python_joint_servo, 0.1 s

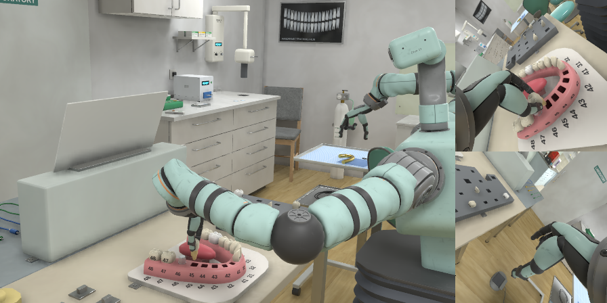R joints 76 136 -55 137 125 -59 39, 350 -368 246, -1 -1 -100, 99 11 -1, 48, tips 13 -2 104, 13 80 105, 5 37 62. L joints 36 77 -16 88 141 -96 -31, 479 389 98, 0 0 -100, -30 95 0, 9, tips 13 -25 104, 13 -55 105, 6 -37 53. Torso joints 218. Base. Camera -104 1231 556, 50 -84 -23, -86 -52 2
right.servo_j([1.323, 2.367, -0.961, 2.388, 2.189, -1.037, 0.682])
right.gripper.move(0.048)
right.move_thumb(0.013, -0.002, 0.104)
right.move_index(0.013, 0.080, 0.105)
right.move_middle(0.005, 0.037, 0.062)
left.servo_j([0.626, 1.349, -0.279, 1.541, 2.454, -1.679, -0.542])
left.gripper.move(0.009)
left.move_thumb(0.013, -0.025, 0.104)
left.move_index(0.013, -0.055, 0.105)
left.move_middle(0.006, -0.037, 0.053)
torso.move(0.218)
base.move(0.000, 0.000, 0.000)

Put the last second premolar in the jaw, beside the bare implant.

right.move_index(0.013, 0.081, 0.105)
left.servo_j([0.613, 1.340, -0.277, 1.545, 2.440, -1.667, -0.550])
left.gripper.move(0.000)
left.move_thumb(0.014, -0.038, 0.101)
left.move_index(0.015, -0.042, 0.101)
